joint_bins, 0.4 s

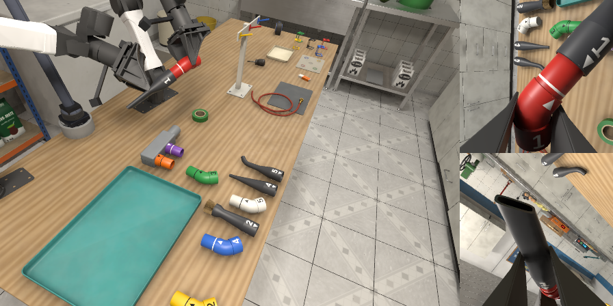R joints 83 8 104 5 151 -27, 269 87 230, 92 31 -22, -36 53 -76, 29. L joints 12 -33 108 61 90 98, 315 200 279, 69 -15 -71, -72 2 -70, 39. Camera 772 -331 628, -34 63 -70, 83 56 10

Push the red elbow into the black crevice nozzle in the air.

128 128 129 127 129 127 65 139 127 132 127 136 138 100
